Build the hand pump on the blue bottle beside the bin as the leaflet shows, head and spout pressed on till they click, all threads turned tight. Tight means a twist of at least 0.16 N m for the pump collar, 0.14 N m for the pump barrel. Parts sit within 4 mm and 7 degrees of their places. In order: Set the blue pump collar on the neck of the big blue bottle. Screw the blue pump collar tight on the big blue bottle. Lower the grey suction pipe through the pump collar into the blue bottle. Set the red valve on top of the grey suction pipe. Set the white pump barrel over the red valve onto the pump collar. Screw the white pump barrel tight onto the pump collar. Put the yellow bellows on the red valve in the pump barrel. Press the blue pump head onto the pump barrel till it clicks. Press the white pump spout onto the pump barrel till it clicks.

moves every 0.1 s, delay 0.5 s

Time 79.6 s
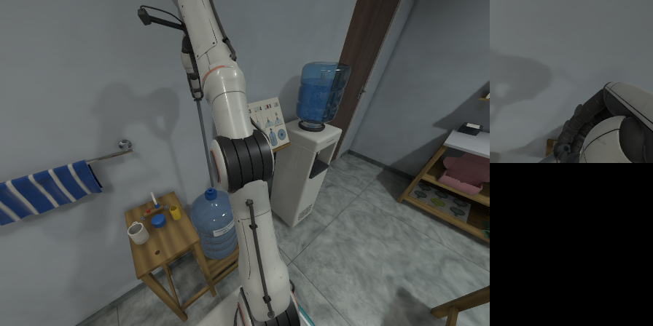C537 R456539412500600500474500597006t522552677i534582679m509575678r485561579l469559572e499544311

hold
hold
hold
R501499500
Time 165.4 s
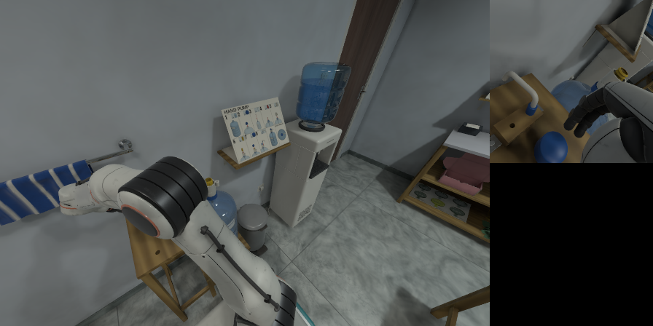C537 R400655360500600500562500579068t521522677i534611678m509611678r486557594l470555584e471549294

R502517500t500504500i500497500m500497500
R501509500t500510500i500492500m500492500
R501503500t500513500i500488500m500488500
Ri500489500m500489500
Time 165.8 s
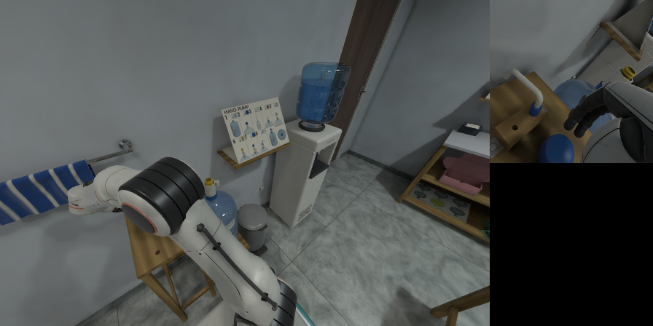C537 R400661363500600499562500579068t521522677i534611678m509611678r486557594l470555584e469551296

Rt501509498i499497499m499497499r500500498l500500499
Rt503526493i498491497m499492496r500500496l501501497
Rt504541487i497484496m499485494r500500496l501501496
R502497500i498480496m499483494r500500496l501501496
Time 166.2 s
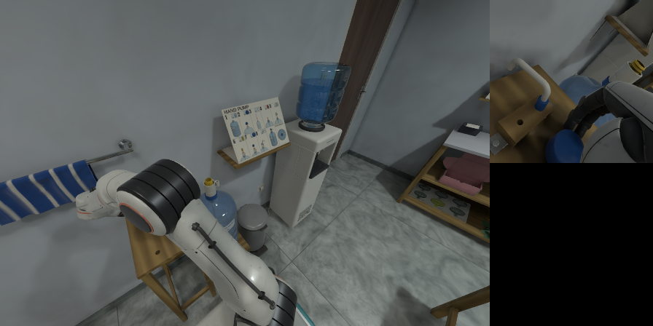C537 R401667364500600499562500579057t521528677i534606678m509606678r486557594l470555584e467553298

R507489503501496500500t503539488i498477495m500480494r500500496l501501496
R513480508501490500500i498476495r500500496
R524473514502482499500r500501496l500501497
R534470521504474498500r500501496l500501497
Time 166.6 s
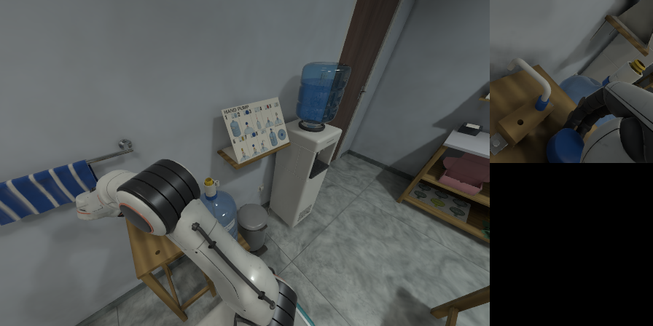C537 R401667364500600500562500579049t521533676i534605678m509603677r486557591l470556582e467553298

R540468525504469498500
R543467526504467498500i497478495r500501496l500501497
R543467525505468498500
R542468525505469498500
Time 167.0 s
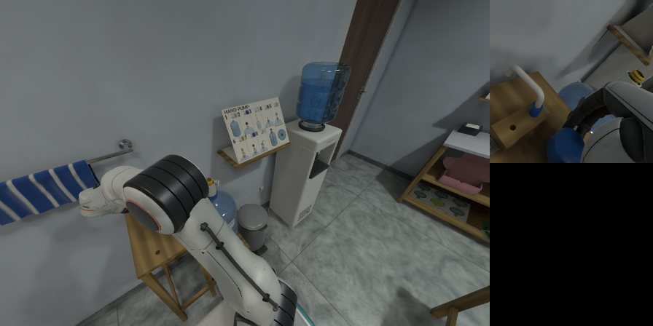C537 R404662366500600501553499585048t521533676i534604678m509602677r486557587l470557578e471550296

R534474520504474498500r499502498l500501498
R526480515503481499500
R522484513503484499500
R521484513503485499500
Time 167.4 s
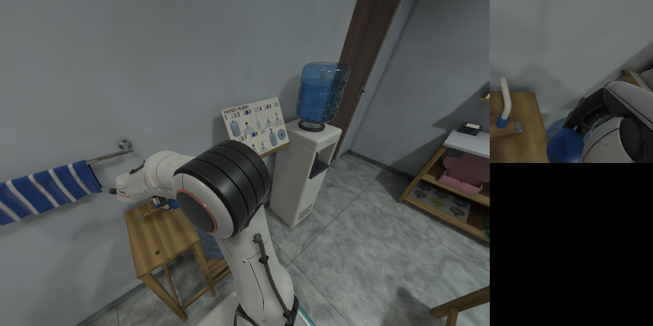C537 R421648377502600507508493599048t520533676i534603678m509602677r486558582l469558574e494539289

R518486511502488499500
R515488509502490499500
R514490508502490499500
R513490508502490500500
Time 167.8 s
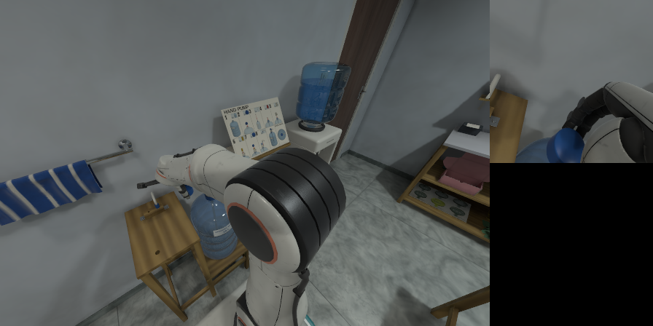C537 R434638386501599512471489595048t520533676i534603678m509602677r486560580l469560572e511536279

R513490508501491500500
R514490508501491499500
R514490508501490499500
R514491508501489499500t505539488r500501499
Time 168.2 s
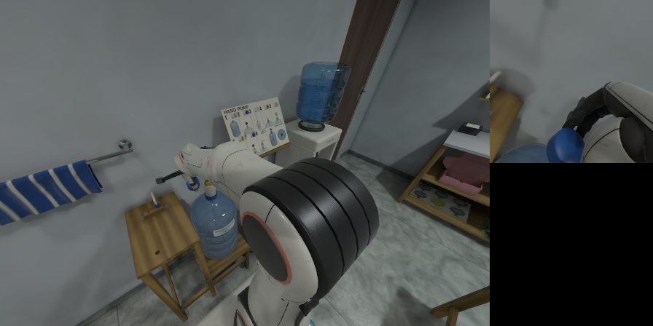C537 R441633391500599516454486588048t520533676i534603678m509602677r486560580l469560572e515536275

R514492509501489499500
R515492509502489499500
R515492509502488499500
R515493509501488500500
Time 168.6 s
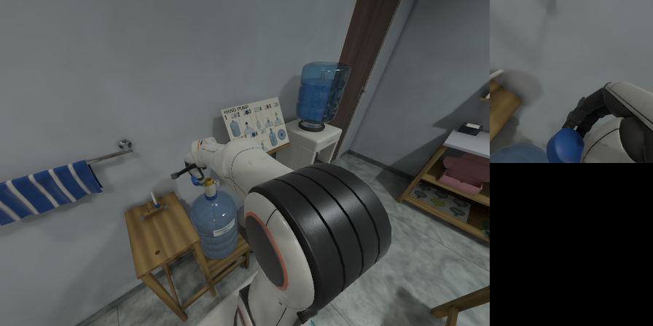C537 R447629394498598517441485580048t520533676i534603678m509602677r486560580l469560572e516536273

R510505506501492500500
R505519503
R501520500
hold
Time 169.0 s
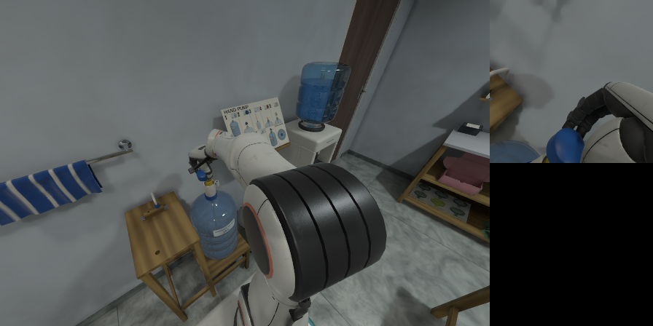C537 R453625398497598519429484568048t521533676i534603678m509602677r486561579l469560572e515536274

R501500499
hold
R500500499
R500502499500499500500
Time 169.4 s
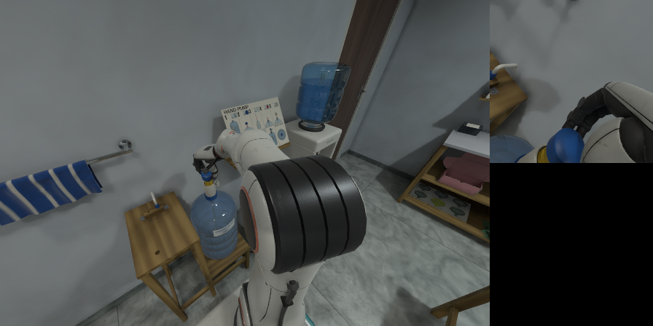C537 R456629401495598520422484561048t521533676i534603678m509602677r486561579l469560572e514536278

R500505498500498500500
R501506498
R501504499
R500501501
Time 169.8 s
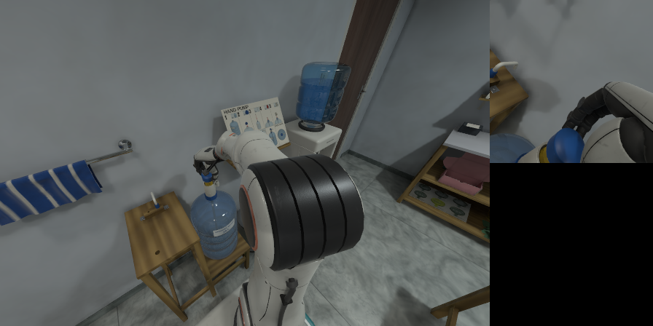C537 R456630401495598520422483561048t521533676i534603678m509602677r486561579l469560572e513536278

R499500503
R499499504
R499499504
R500500503499500500500
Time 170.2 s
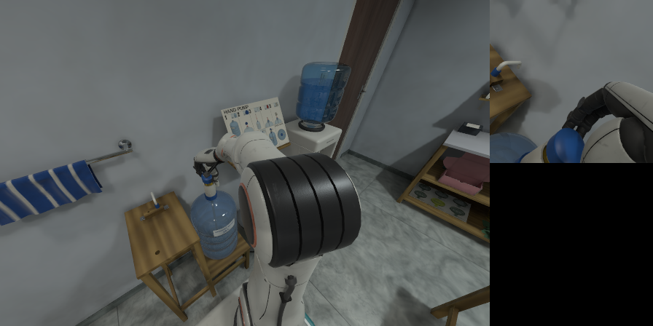C537 R456632400495598520421483560048t521533676i534603678m509602677r486561579l469560572e513536279

R500500501498500500500
R500501501496500499500
R500502502495500499500
R500503502495500499500
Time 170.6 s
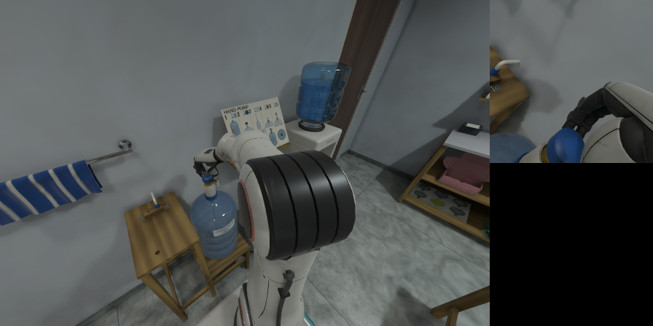C537 R456632402495598520421484560048t521533676i534603678m509602677r486561579l469560572e513536280

R501503502495500499500
R500501501497500499500
R500500500
hold
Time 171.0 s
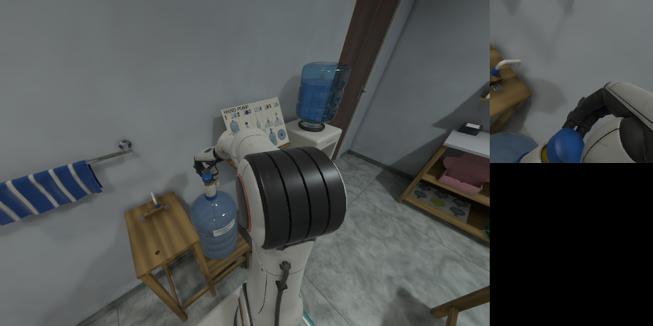C537 R456633402495599515421487560048t521533676i534603678m509602677r486561579l469560572e512536283

hold
hold
hold
R500499499
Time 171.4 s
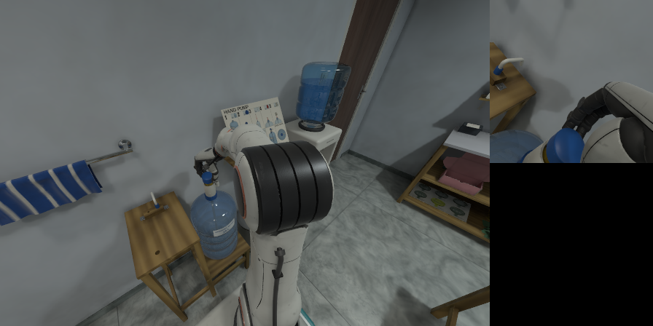C537 R456634403497600509421492561048t521533676i534603678m509602677r486561579l469560572e511536287

R499499499
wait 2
R501503499t506539487i497477494
R501507499
R501508499501500500500
R501506498
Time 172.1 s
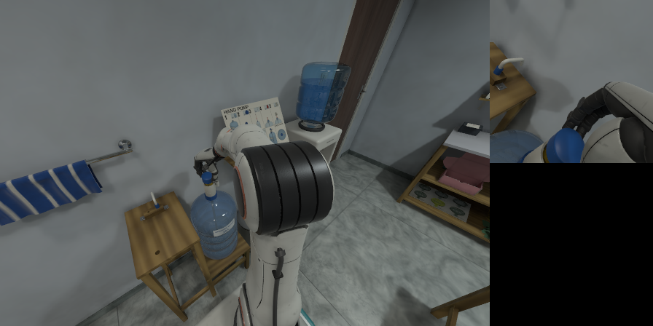C537 R455634403497599510421492561048t521533676i534603678m509602677r486561579l469560572e511536287

R501502498501500501500
R501501497
R501501495
R501501495
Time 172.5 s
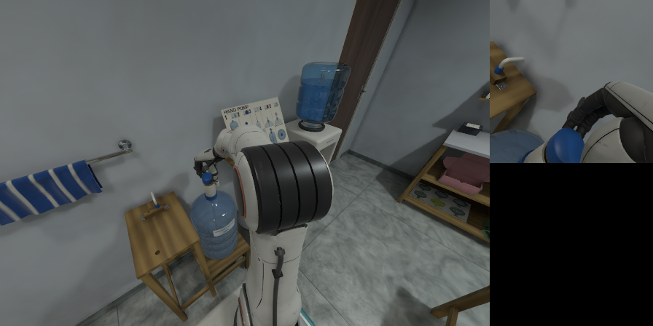C537 R455636403497599510421492561048t522533676i534603678m509602677r486561579l469560572e511536288

R500502496498500499500
R500502498496500499500t504539488
R499503500493500498500
R500503501491500498500
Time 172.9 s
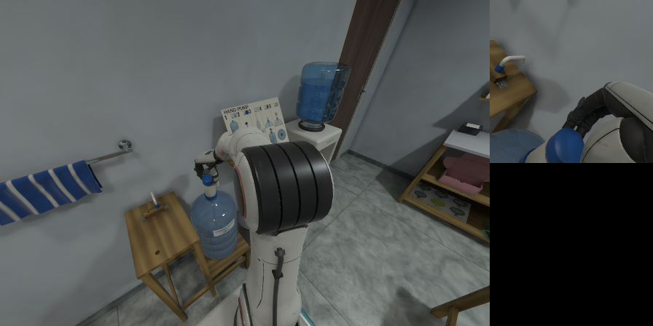C537 R456637402496599511421490561048t522533676i534604678m509602677r486561579l469560572e511536287

R500503502493500498500
R500502502496500499500
hold
R500499499499500500500t505538488m500482494
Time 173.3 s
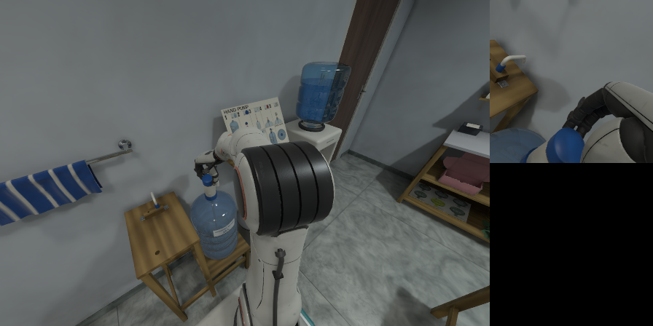C537 R456637402497600508421493561048t521534676i534604678m509602677r486561579l469560572e511537289

hold
hold
R500503499
R500507499
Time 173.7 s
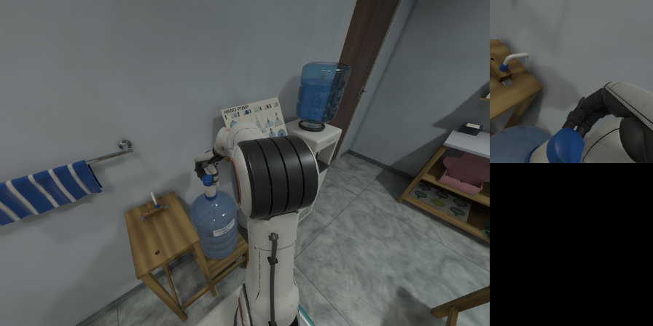C537 R456639403499600500421499562048t521533676i534603678m509602677r486561579l469560572e510537293

R500509499
R500512498
R500515498
R500518498t505540487i497480496m499482494
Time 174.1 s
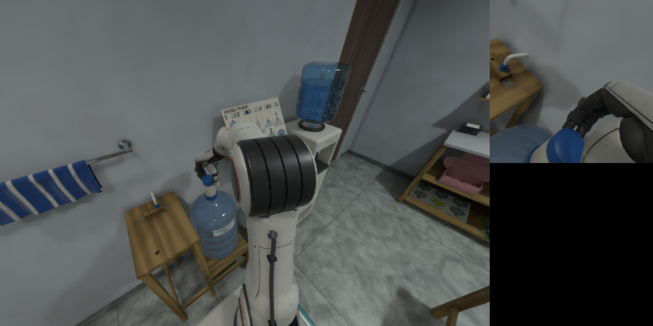C537 R456639403499600499421500562048t521533676i534603678m509602677r486561579l469560572e510537294

R500518498
R500516498
R501511498
R501505498
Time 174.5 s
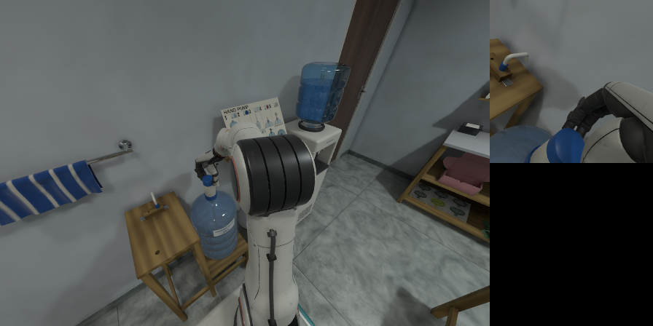C536 R455640403499600500421499562048t521533676i534603677m509601677r486561579l469560572e509538294

R500501498
R500498498
R500498498
hold
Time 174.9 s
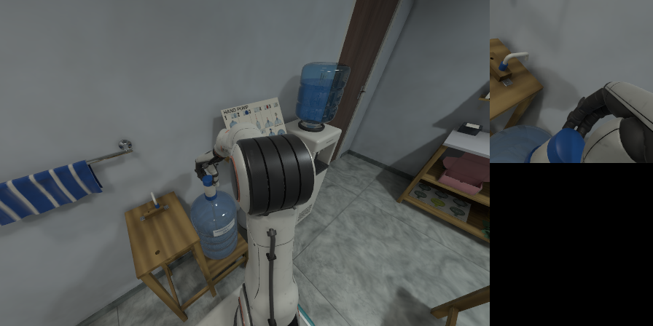C536 R455640404499600500421499562048t520533676i534603677m509601677r486561579l469560572e509538295

hold
R500499499500500500500
hold
hold
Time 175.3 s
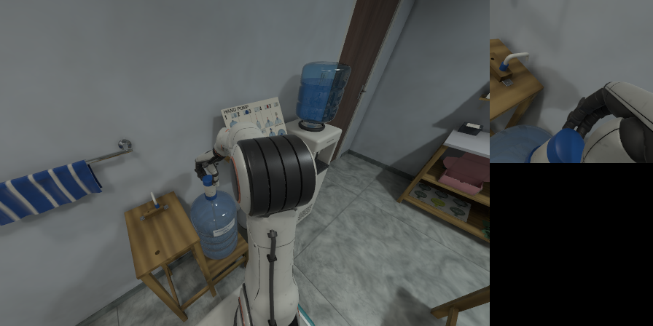C537 R455639403499600500421499562048t520533676i534603678m509601677r486561579l469560572e510538294

hold
R500499499500500500500
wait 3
Rt503529492i498486497m500487496
Rt501509498i500496499m500496499
